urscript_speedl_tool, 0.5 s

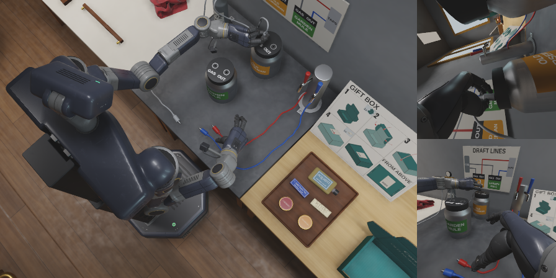R -38 1364 440, -25 79 56, 70 -26 67, 96, tips 15 -12 123, 23 106 124, 6 106 125, -10 40 67, -21 39 60. L 103 1331 817, 89 27 37, -44 31 84, 8, tips 8 -43 121, 27 -63 127, 5 -70 128, -10 -43 56, -22 -42 51. Base. Camera 1556, -8 96 28, 100 8 0

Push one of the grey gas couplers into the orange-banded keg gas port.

speedl(in_tool([0.000, 0.001, 0.000, 0.00, 0.00, 0.00]), a=5) # right
rq_move(0) # right
set_thumb([0.000, 0.000, 0.000]) # right
set_index([0.000, 0.000, 0.000]) # right
set_middle([0.000, 0.000, 0.000]) # right
set_ring([0.000, 0.000, 0.000]) # right
set_little([0.000, 0.000, 0.000]) # right
speedl(in_tool([-0.010, -0.004, -0.003, -0.03, -0.01, 0.10]), a=5) # left
rq_move(255) # left
set_thumb([-0.001, -0.002, -0.001]) # left
set_index([0.000, 0.000, 0.000]) # left
set_middle([0.000, -0.002, 0.001]) # left
set_ring([0.000, 0.000, 0.000]) # left
set_little([0.000, 0.000, 0.000]) # left
set_base([0.000, 0.000, 0.000])
